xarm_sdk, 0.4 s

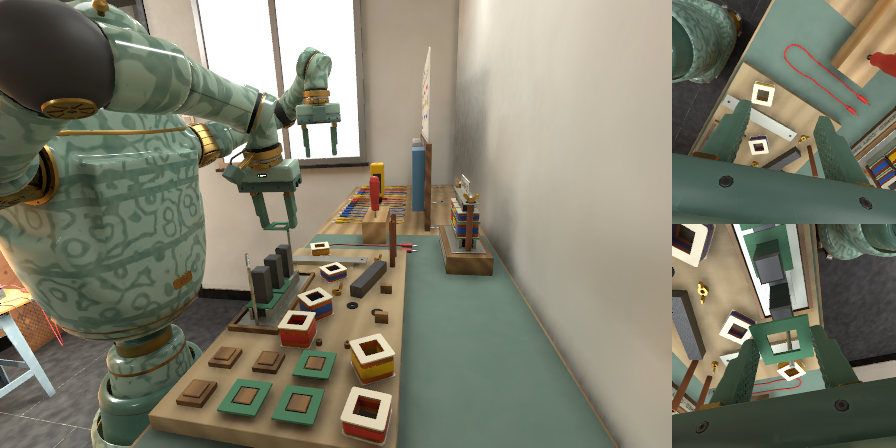R 401 11 175, -1 22 -97, -100 -1 0, 49. L 419 292 285, 1 0 -100, 93 37 0, 60. Base. Camera 665 -562 348, -24 93 -29, 97 23 -7
right.set_servo_cartesian([401.1, 11.1, 175.0, 179.8, 12.8, -89.5])
right.set_gripper_position(382)
left.set_servo_cartesian([419.4, 291.8, 285.3, 179.7, 0.2, 111.6])
left.set_gripper_position(464)
base.move(0.0, 0.0, 0.0)

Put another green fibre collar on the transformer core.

right.set_servo_cartesian([400.8, 13.0, 147.8, 180.1, 13.3, -89.4])
right.set_gripper_position(358)
left.set_servo_cartesian([419.3, 291.0, 285.6, 179.7, 0.3, 111.6])
base.move(0.0, -0.1, 0.0)
